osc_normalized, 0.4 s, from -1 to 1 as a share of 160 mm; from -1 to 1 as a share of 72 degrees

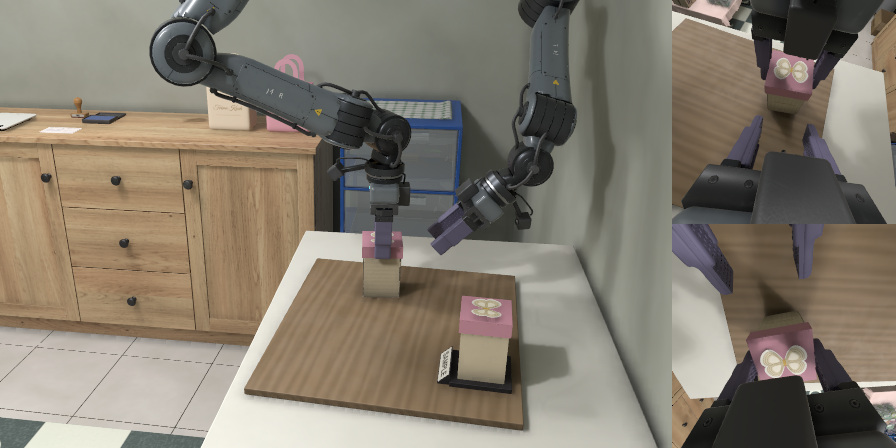R 126 -178 108, -1 0 -100, 47 -88 0, 72. L 216 -129 118, -64 -34 -69, -47 88 0, 57. Base. Camera 635 -1217 619, -47 80 -38, 86 50 0

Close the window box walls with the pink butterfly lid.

[0.000, 0.003, -0.013, 0.000, 0.000, 0.000, -0.96, 0.082, 0.041, 0.089, 0.008, -0.013, 0.000, -0.94, 0.000, 0.000, 0.000]
